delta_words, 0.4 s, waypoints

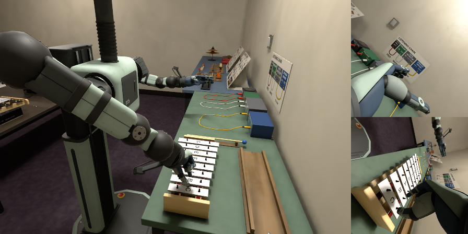R 47 423 476, 41 91 -8, 19 0 98, 20, tips 13 16 105, 13 61 106, 5 37 57, -8 34 51. L 159 279 1060, 52 -15 -84, -84 4 -54, 81, tips 13 10 103, 18 -89 104, 3 -89 105, -11 -90 102. Base. Camera 528, 1 43 91, 100 -2 0

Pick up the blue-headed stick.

R up 4 tipaway 0 open 1t500499500i500503500m500499505r500500505 L right 0 B500500500
